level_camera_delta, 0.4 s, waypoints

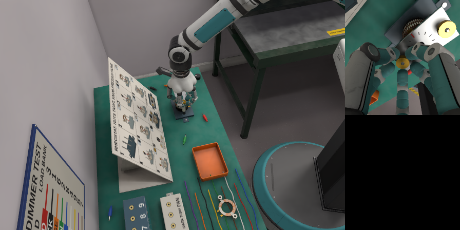R -15 790 695, 0 100 0, 100 0 9, 25, tips 0 -20 147, 20 -7 146, 12 17 147, -12 16 146, -19 -6 147. Camera 884, -6 78 62, 100 7 0

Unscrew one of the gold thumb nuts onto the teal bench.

R500503500499486500478t500505500i493503500m496494500r504495500l507502500
